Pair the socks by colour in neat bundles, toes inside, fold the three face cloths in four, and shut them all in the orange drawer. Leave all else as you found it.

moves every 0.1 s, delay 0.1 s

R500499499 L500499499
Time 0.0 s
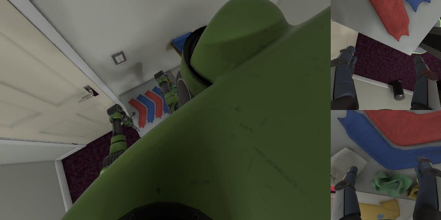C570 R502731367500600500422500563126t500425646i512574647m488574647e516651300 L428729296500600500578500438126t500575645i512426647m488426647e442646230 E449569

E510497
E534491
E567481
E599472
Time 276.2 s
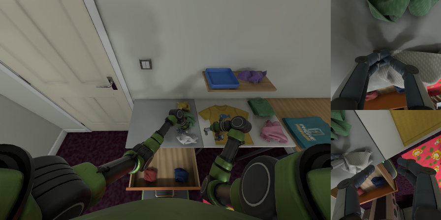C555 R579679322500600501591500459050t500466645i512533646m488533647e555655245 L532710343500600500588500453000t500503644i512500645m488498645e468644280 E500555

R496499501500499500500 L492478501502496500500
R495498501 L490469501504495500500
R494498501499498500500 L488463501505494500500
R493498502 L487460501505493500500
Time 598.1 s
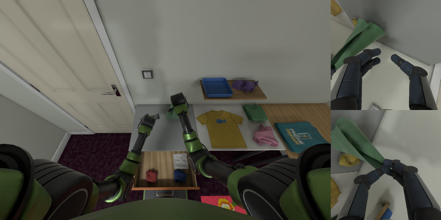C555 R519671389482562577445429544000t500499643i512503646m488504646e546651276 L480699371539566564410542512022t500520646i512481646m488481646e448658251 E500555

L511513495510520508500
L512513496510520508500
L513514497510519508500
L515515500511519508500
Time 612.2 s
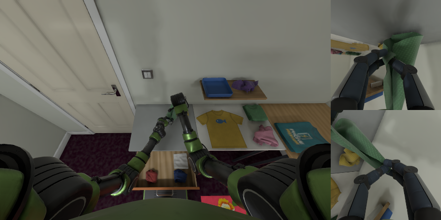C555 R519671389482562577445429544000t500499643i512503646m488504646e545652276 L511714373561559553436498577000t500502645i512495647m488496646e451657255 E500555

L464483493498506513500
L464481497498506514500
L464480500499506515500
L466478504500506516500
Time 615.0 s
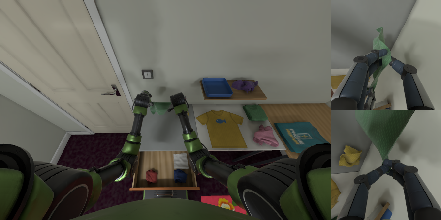C555 R519671389482562577445429544000t500499643i512503646m488504645e545651276 L472672388516593535472471591000t500502645i512495647m488496647e452653272 E500555

hold
hold
hold
hold
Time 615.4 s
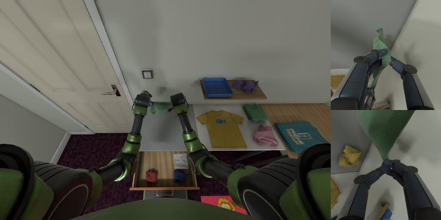C555 R519671389482562577445429544000t500499643i512503646m488504645e545651276 L472672388516593535472471591000t500502645i512495647m488496647e452653272 E500555

hold
hold
hold
hold
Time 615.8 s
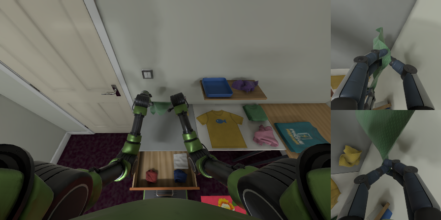C555 R519671389482562577445429544000t500499643i512503646m488504645e545651276 L472672388516593535472471591000t500502645i512495647m488496647e452653272 E500555

hold
hold
hold
hold
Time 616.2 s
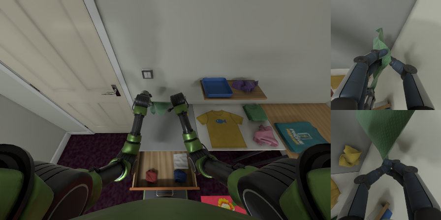C555 R519671389482562577445429544000t500499643i512503646m488504645e545651276 L472672388516593535472471591000t500502645i512495647m488495647e452653272 E500555

hold
hold
hold
hold
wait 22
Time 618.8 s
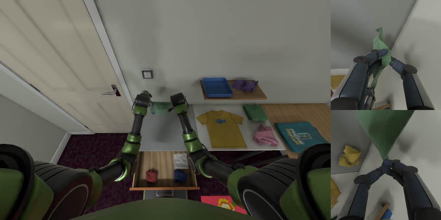C555 R519671389482562577445429544000t500499643i512503646m488504645e545651276 L472672388516593535472470591000t500502645i512495647m488495647e452653272 E500555

hold
hold
hold
hold
hold
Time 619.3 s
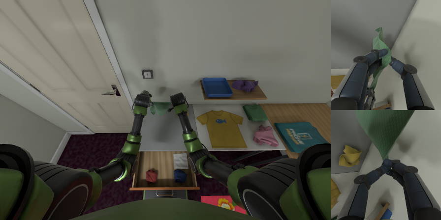C555 R519671389482562577445429544000t500499643i512503646m488504645e545651276 L472672388516593535472470591000t500502645i512495647m488495647e452653272 E500555

hold
hold
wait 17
R502499499499502502500 L498500499500500501500
R502499499498502504500 L498500499500500502500
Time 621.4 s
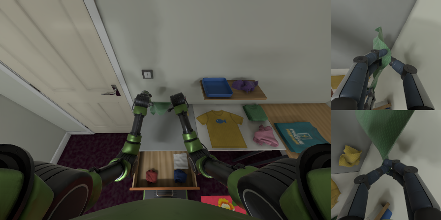C555 R519671389482562577445429544000t500499643i512503646m488504645e545651276 L471672388515593534473470592000t500502645i512495647m488495647e452653272 E500555

R503499499496504508500 L499500499500499504500
R503500499494505512500 L500499499500499505500
R503500499493506515500 L500499498500499506500
R503500499492507517500 L500500498500500507500
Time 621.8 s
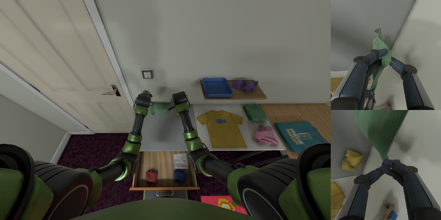C555 R519671389478563574456426550000t500499643i512503646m488504646e546651278 L471672388511593534474469591000t500502645i512495647m488495647e453653273 E500555

R504499499492507518500 L500500498501500507500
R503499499492507518500 L500500499501500507500
R503499499491507518500 L500500499501500507500
R502499499491508519500 L501500499500500507500
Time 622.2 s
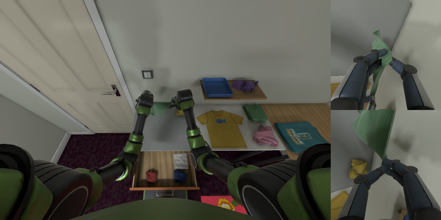C555 R519671389471565570475424560000t500499643i512503646m488504646e548650280 L471672388503594535476467591000t500502645i512495647m488495647e454653273 E500555

R502499499491508519500 L501500499500499507500
R503500499491507519500 L501500499500499508500
R502499499492507518500 L501500499500500508500
R502499499492507518500 L501499499500500507500
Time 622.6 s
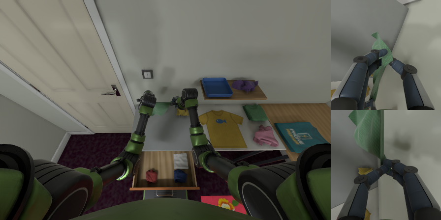C555 R519671389463565567496427568000t500499643i512503646m488504646e551649282 L472672388495594535479465591000t500502645i512495647m488495647e455653273 E500555

R502499499492507518500 L500499499500500507500
R502499499492507519500 L500500499500500507500
R501499499492507519500 L501500499501500508500
R501500499492507519500 L501500499501500507500
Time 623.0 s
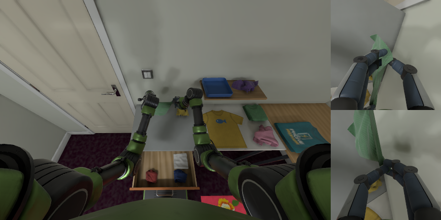C555 R520671389455562564516435574000t500499643i512503646m488504646e553649283 L471673388488593535482464591000t500502645i512495647m488495647e456652274 E500555

R501500499492507518500 L501499498500500507500
R501500499492506517500 L501499498500500507500
R501500499494505513500
R500499499496504510500 L500500499500500504500
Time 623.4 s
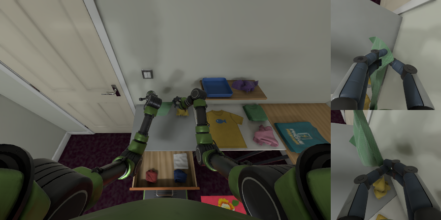C555 R520671389449559563531445577000t500499643i512503646m488504646e555649283 L472672388481592535484462591000t500502645i512495647m488495647e457652274 E500555

hold
hold
R500499498499500501500
L500499499
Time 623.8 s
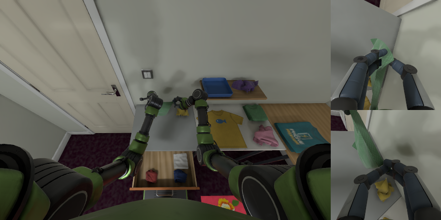C555 R520671389447557563537449578000t500499643i512503646m488504646e556649283 L472673388479591535485462591000t500502645i512495647m488495647e457652274 E500555

hold
R500499499
hold
hold
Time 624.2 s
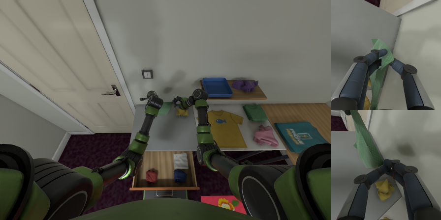C555 R520671389447558562537450578000t500499643i512503646m488504646e556649283 L472673388479591535485462591000t500502645i512495647m488495647e457652274 E500555

hold
hold
hold
hold
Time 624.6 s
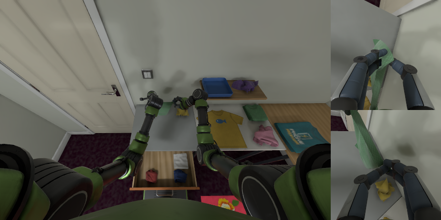C555 R520671389447558562537450578000t500499643i512503646m488504646e556649283 L472673388479591535485462591000t500502645i512495647m488495647e457652274 E500555

hold
hold
hold
hold
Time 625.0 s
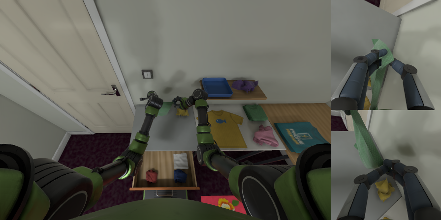C555 R520671389447558562537450578000t500499643i512503646m488504646e556649283 L472673388479591535485462591000t500502645i512495647m488495647e457652274 E500555

hold
hold
hold
hold
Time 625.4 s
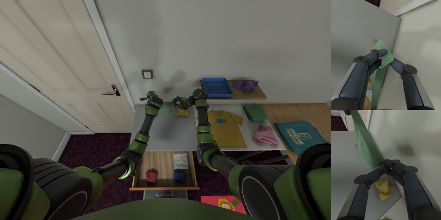C555 R520671389447558562537450578000t500499643i512503646m488504646e556649283 L472673388479591535485462591000t500502645i512495647m488495647e457652274 E500555

hold
hold
hold
R500499499499502501500 L500497499
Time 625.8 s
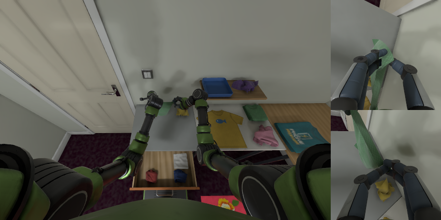C555 R520671389447558562537450578000t500499643i512503646m488504646e556649283 L472673388479591535485462591000t500502645i512495647m488495647e457652274 E500555

R500499499498504503500 L500495499501500499500
R499499499495507506500 L501492499
R499499498493510508500 L501490498501501498500
R499499498491513510500 L502488498501501497500
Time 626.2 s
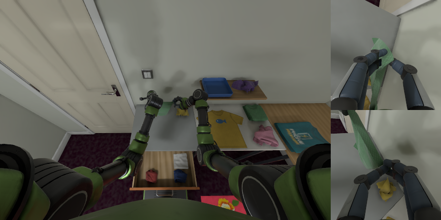C555 R520671389448558563544455578000t500499643i512503646m488504646e556649283 L472671388480591536485461591000t500502645i512495647m488495647e457652274 E500555

R499499498490515511500 L502487499501501497500
R499499499490515511500 L502486499501501497500
R499499499490515511500 L502486499501501497500
R500499499490515511500 L502485499501501497500
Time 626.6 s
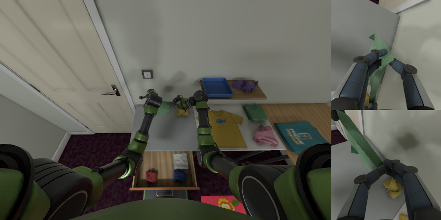C555 R520671389451559564559468574000t500499643i512503646m488504646e557650281 L473667388483592537485461591000t500502645i512495647m488495647e457652275 E500555

R500499498490516511500 L503485499502501497500
R499499498490516512500 L503485499502501497500
R499499498490516512500 L503485498502500497500
R499499499490515512500 L502485498501500497500
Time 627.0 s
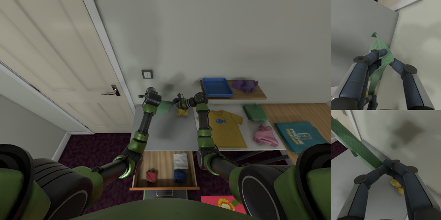C555 R520671389455561566575485565000t500499643i512503646m488504646e557651279 L474663388487591538484460590000t500502645i512495647m488495647e457652275 E500555

R499499499490515511500 L503486499501501496500
R499499499490515511500 L502486499
R499499499491514510500 L502487499501501497500
R500499499493511508500 L502489499
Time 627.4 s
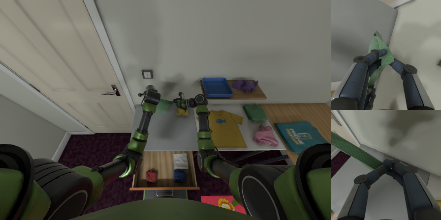C555 R519671389459563566586503550000t500499643i512503646m488504646e557652275 L475658388491591539483459590000t500502645i512495647m488495647e457651276 E500555

R500499499495508506500 L502492498501500498500
R500499499497505504500
L500497498
hold
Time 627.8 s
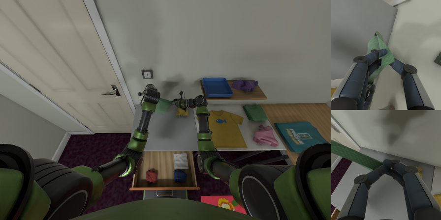C555 R520671389460564566589510544000t500499643i512503646m488504646e557653274 L475656388492591540482459590000t500502645i512495647m488495647e458651277 E500555

L499499499
hold
hold
hold
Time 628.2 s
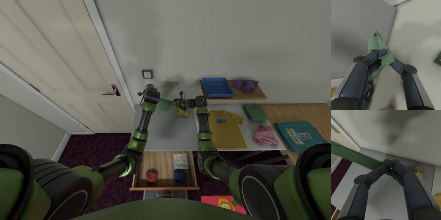C555 R520671389460564566589511543000t500499643i512503646m488504646e557653274 L475656388492591540482459590000t500502645i512495647m488495647e458651277 E500555

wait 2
R500499484 L500499484
R500499476 L500499477
R499499498 L500499499
R499498525 L500498525
R499499512 L499499512
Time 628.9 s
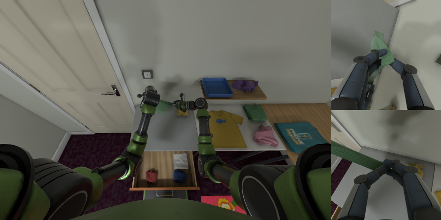C555 R520671384461564566590510543000t500499643i512503646m488504646e557654270 L475656384492591540482459589000t500502645i512495647m488495647e457652273 E500555

R500501483 L500501483
R500501480 L500500480
R500497497 L500497496
R500496510 L499497509
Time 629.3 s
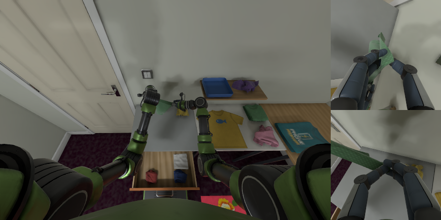C555 R520670383460564566589511544000t500499643i512503646m488504646e558653269 L476655382492591540481459589000t500502645i512495647m488495647e458651271 E500555

L499500512
hold
hold
hold
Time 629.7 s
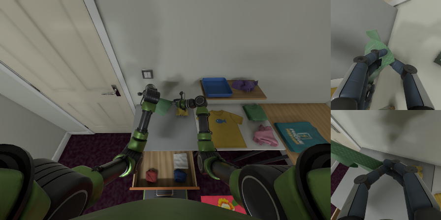C555 R520671390460564566589511543000t500499643i512503646m488504646e557653275 L475656389492591540482459590000t500502645i512495647m488495647e458651278 E500555

R499498497
hold
hold
hold
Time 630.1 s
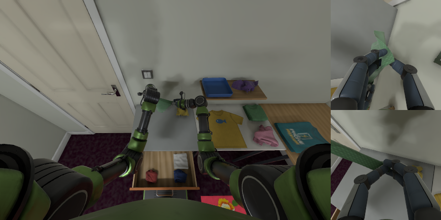C555 R520671388460564566589511543000t500499643i512503646m488504646e557653274 L475656388492591540482459589000t500502645i512495647m488495647e458651277 E500555

hold
hold
hold
hold
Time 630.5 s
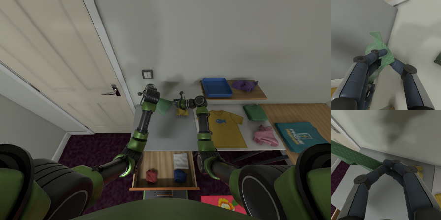C555 R520671389460564566589511543000t500499643i512503646m488504646e557653274 L475656388492591540482459590000t500502645i512495647m488495647e458651277 E500555

hold
hold
hold
hold
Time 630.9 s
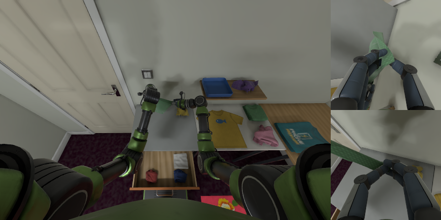C555 R520671389460564566589511543000t500499643i512503646m488504646e557653274 L475656388492591540482459590000t500502645i512495647m488495647e458651277 E500555

hold
hold
hold
hold
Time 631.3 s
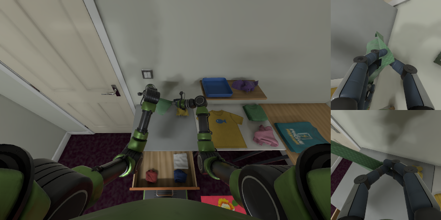C555 R520671389460564566589511543000t500499643i512503646m488504646e557653274 L475656388492591540482459590000t500502645i512495647m488495647e458651277 E500555

hold
hold
hold
hold
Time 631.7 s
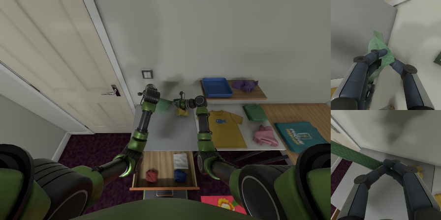C555 R520671389460564566589511543000t500499643i512503646m488504646e557653274 L475656388492591540482459590000t500502645i512495647m488495647e458651277 E500555

hold
hold
hold
hold
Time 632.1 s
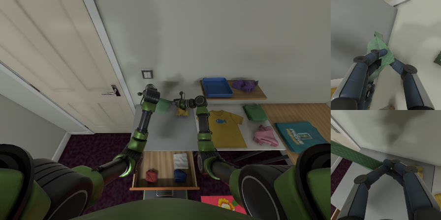C555 R520671389460564566589511543000t500499643i512503646m488504646e557653274 L475656388492591540482459590000t500502645i512495647m488495647e458651277 E500555

hold
hold
hold
hold
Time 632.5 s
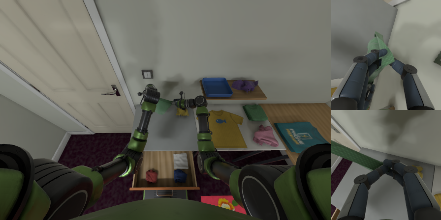C555 R520671389460564566589511543000t500499643i512503646m488504646e557653274 L475656388492591540482459590000t500502645i512495647m488495647e458651277 E500555

hold
hold
hold
R500499499501499498500 L498505499499500499500
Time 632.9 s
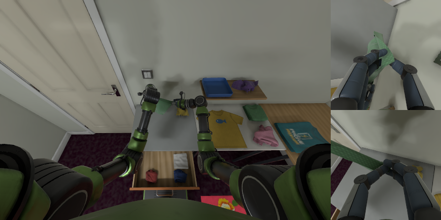C555 R520671389460564566589511543000t500499643i512503646m488504646e557653274 L475656388492591540482459590000t500502645i512495647m488495647e458651277 E500555

R500499499502497497500 L497511499499500498500
R500498499503493494500 L494519499498500495500
R500498499505489491500 L493524499497500493500
R500498499506487489500 L492528500496500492500
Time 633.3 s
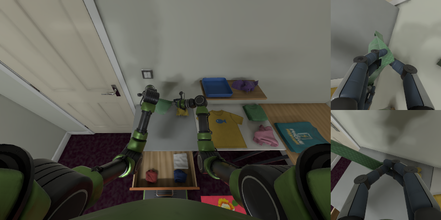C555 R520671389460564566588506548000t500499643i512503646m488504646e557652276 L474660388495592539481461590000t500502645i512495647m488495647e456652275 E500555

R500499499506487489500 L492528500496500492500
R499499499505489491500 L493525499497500493500
R500498499504492493500 L494520499498500495500
L496513498
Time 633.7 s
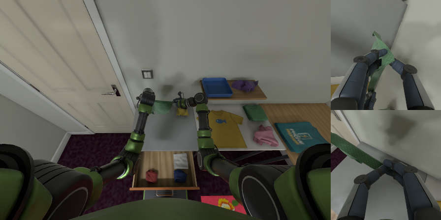C555 R520670389459564565581494558000t500499643i512503646m488504646e557651278 L473668388502594535478466592000t500502645i512495647m488496647e454652274 E500555

R500499498
hold
L500500499
hold
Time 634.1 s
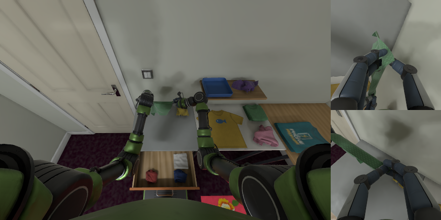C555 R520670389459564564579490561000t500499643i512503646m488504646e556651279 L472671388504594534477468592000t500502645i512495647m488496647e453653273 E500555

hold
hold
hold
hold
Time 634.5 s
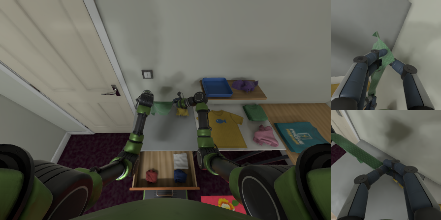C555 R520670389459565564579490561000t500499643i512503646m488504646e556651279 L472671388504594534477468592000t500502645i512495647m488496647e453653273 E500555

hold
hold
hold
hold
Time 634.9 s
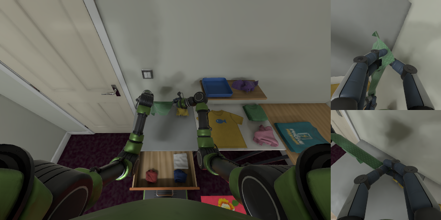C555 R520670389459565564579490561000t500499643i512503646m488504646e556651279 L472671388504594534477468592000t500502645i512495647m488496647e453653273 E500555

hold
hold
hold
hold
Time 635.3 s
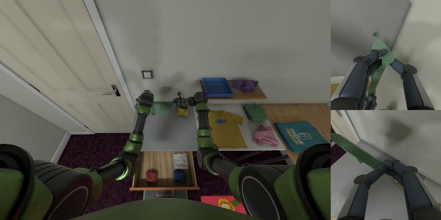C555 R520670389459565564579490561000t500499643i512503646m488504646e556651279 L472671388504594534477468592000t500502645i512495647m488496647e453653273 E500555

hold
hold
R500505498501500499500 L500506498
R500513497 L500513496501501501500
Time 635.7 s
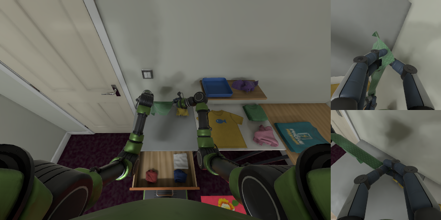C555 R520670389459564564579490561000t500499643i512503646m488504646e556651279 L472671388504594534477468592000t500502645i512495647m488496647e453653273 E500555

R500521493502500498500 L500520493502502502500
R500525489502500497500 L500524488503502502500
R500526482503499496500 L500525482503502502500
R500525474502498496500 L500525475503501501500
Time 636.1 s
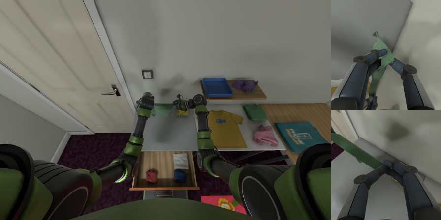C555 R520677387460564565578487561000t500499643i512503646m488504646e556653274 L472678386503593536480465592000t500502645i512495647m488496647e452654267 E500555

R500523468502497496500 L500523468503501500500
R501522464502496496500 L500522463503500500500
R501521461502496496500 L501521461503500500500
R501521461503496496500 L501521461
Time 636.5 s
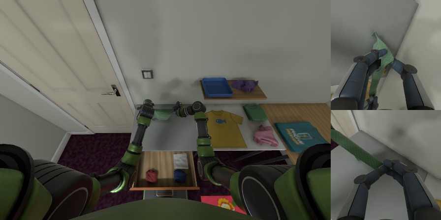C555 R520685377461564566576482563000t500499643i512503646m488504646e556656264 L472686376503592539480462591000t500502645i512495647m488495647e449657255 E500555

R501522461 L500522461502500500500
R501523461502497497500 L501523461
R500524461502497497500 L500523462502500499500
R500524462502496496500 L500524462
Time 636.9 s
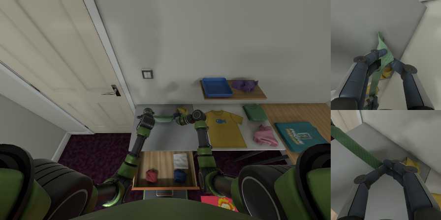C555 R520691366461564566573478565000t500499643i512503646m488504646e556657255 L472692366503591541480461590000t500502645i512495647m488495647e447658246 E500555

R500524462502496496500 L500524462502501500500
R501524463502496496500 L500525462502501500500
R501525463502497497500 L501525463502500500500
R501526463502497497500 L501526463502500500500
